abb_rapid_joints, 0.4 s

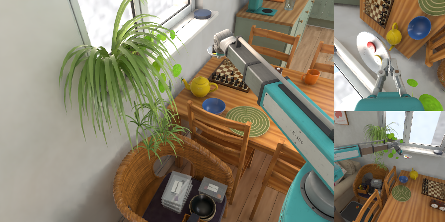R joints 41 104 138 -14 -57 113, 647 -577 466, 28 -51 -81, -40 71 -59, 2. Torso joints 865. Camera 212 504 1194, 43 -57 -70, -84 -54 -7
MoveAbsJ [41.4,104.1,137.7,-13.8,-56.6,113.4], vmax, fine, tool0;
g_MoveTo 2.3;
Set_torso [864.7];

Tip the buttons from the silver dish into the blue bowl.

MoveAbsJ [41.3,104.2,137.8,-13.9,-56.5,113.5], vmax, fine, tool0;
g_MoveTo 0.3;
Set_torso [862.6];
